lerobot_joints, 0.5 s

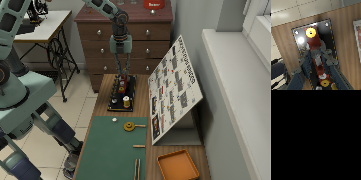R joints -57 34 0 100 0 47 124, 302 427 891, 0 0 -100, 91 40 0, 24. Torso joints 334. Base. Camera 766 -279 1512, -37 65 -67, 89 46 -4
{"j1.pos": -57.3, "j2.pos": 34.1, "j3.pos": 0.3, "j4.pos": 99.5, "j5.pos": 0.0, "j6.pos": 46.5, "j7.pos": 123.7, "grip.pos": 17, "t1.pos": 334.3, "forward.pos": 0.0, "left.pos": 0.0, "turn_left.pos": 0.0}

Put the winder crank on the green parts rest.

{"j1.pos": -57.3, "j2.pos": 32.9, "j3.pos": 0.3, "j4.pos": 99.1, "j5.pos": 0.0, "j6.pos": 48.2, "j7.pos": 123.6, "grip.pos": 0, "t1.pos": 334.4, "forward.pos": -0.2, "left.pos": 0.0, "turn_left.pos": 0.0}
